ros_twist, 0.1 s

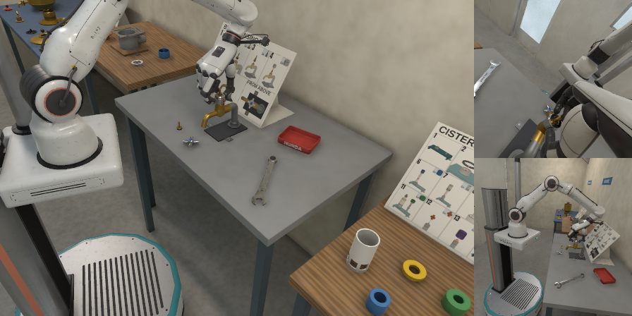R 538 145 975, -2 -3 -100, -87 -50 3, 24, tips 24 35 155, 24 98 156, 8 62 105, -14 57 94, -30 56 84. Base. Camera 223 -875 1570, 28 73 -62, 94 -33 4

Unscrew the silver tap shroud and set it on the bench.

twist: {linear: {x: 0.000, y: 0.003, z: -0.003}, angular: {x: -0.01, y: 0.02, z: -1.65}}
gripper: {position: 0.016}
thumb: {thumb_x: 0.000, thumb_y: 0.000, thumb_z: 0.000}
index: {index_x: 0.000, index_y: 0.000, index_z: 0.000}
middle: {middle_x: 0.000, middle_y: 0.000, middle_z: 0.000}
ring: {ring_x: 0.000, ring_y: 0.000, ring_z: 0.000}
little: {little_x: 0.000, little_y: 0.000, little_z: 0.000}
cmd_vel: {linear: {x: 0.000, y: 0.000}, angular: {z: 0.00}}
